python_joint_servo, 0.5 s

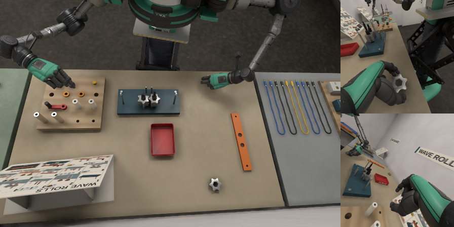R joints 18 42 16 94 105 -93 -61, 446 -313 218, 17 48 -86, 29 81 51, 19, tips 15 23 124, 15 71 126, 6 43 74, -10 40 66, -22 39 60. L joints 88 103 -125 120 123 -58 -67, 174 297 19, -44 -17 -88, -37 93 0, 60, tips 15 -9 124, 24 -84 125, 7 -84 125, -10 -40 66, -22 -39 60. Torso joints 322. Base. Camera 817 74 924, -41 3 -91, -13 99 9
right.servo_j([0.313, 0.735, 0.283, 1.640, 1.830, -1.628, -1.056])
right.gripper.move(0.019)
right.move_thumb(0.015, 0.023, 0.124)
right.move_index(0.015, 0.071, 0.126)
right.move_middle(0.006, 0.043, 0.074)
right.move_ring(-0.010, 0.040, 0.066)
right.move_little(-0.022, 0.039, 0.060)
left.servo_j([1.528, 1.806, -2.181, 2.096, 2.144, -1.007, -1.175])
left.gripper.move(0.060)
left.move_thumb(0.015, -0.009, 0.124)
left.move_index(0.024, -0.084, 0.125)
left.move_middle(0.007, -0.084, 0.125)
left.move_ring(-0.010, -0.040, 0.066)
left.move_little(-0.022, -0.039, 0.060)
torso.move(0.322)
base.move(0.000, 0.000, 0.000)

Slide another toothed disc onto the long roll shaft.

right.move_thumb(0.015, 0.022, 0.124)
right.move_index(0.014, 0.071, 0.126)
right.move_ring(-0.010, 0.040, 0.065)
right.move_little(-0.021, 0.039, 0.059)
left.servo_j([1.528, 1.804, -2.184, 2.094, 2.145, -1.004, -1.178])
left.gripper.move(0.042)
left.move_thumb(0.015, -0.019, 0.124)
left.move_index(0.024, -0.074, 0.125)
left.move_middle(0.007, -0.075, 0.125)
left.move_little(-0.022, -0.039, 0.059)
